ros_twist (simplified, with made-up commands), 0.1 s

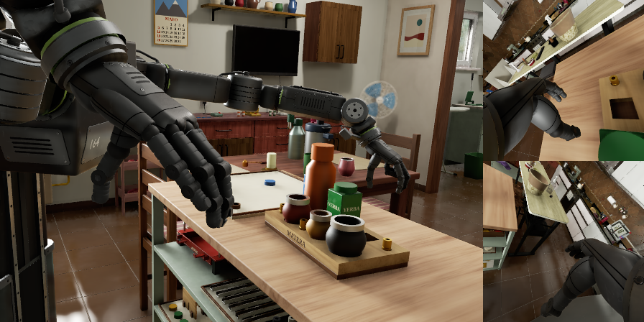R 355 -423 313, 2 1 -100, 98 -18 2, 81, tips 13 -17 100, 18 95 101, 3 95 102, -10 96 99, -24 93 82. L 704 309 151, 2 -3 -100, -90 44 -3, 58, tips 13 -3 105, 20 -74 106, 5 -75 105, -9 -34 55, -18 -33 48. Base. Camera 458 -749 426, -11 97 -21, 99 12 4

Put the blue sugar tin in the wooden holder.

right_twist: {linear: {x: 0.000, y: 0.000, z: 0.000}, angular: {x: 0.00, y: 0.00, z: 0.00}}
right_gripper: {position: 0.081}
right_thumb: {thumb_x: 0.000, thumb_y: 0.000, thumb_z: 0.000}
right_index: {index_x: 0.000, index_y: 0.000, index_z: 0.000}
right_middle: {middle_x: 0.000, middle_y: 0.000, middle_z: 0.000}
right_ring: {ring_x: 0.000, ring_y: 0.000, ring_z: 0.000}
right_little: {little_x: 0.000, little_y: 0.000, little_z: 0.000}
left_twist: {linear: {x: -0.054, y: 0.222, z: 0.020}, angular: {x: 0.02, y: 0.00, z: 0.30}}
left_gripper: {position: 0.059}
left_thumb: {thumb_x: 0.000, thumb_y: 0.000, thumb_z: 0.000}
left_index: {index_x: 0.000, index_y: 0.000, index_z: 0.000}
left_middle: {middle_x: 0.000, middle_y: 0.000, middle_z: 0.000}
left_ring: {ring_x: 0.001, ring_y: 0.000, ring_z: 0.014}
left_little: {little_x: 0.000, little_y: 0.000, little_z: 0.000}
cmd_vel: {linear: {x: 0.000, y: 0.000}, angular: {z: 0.00}}
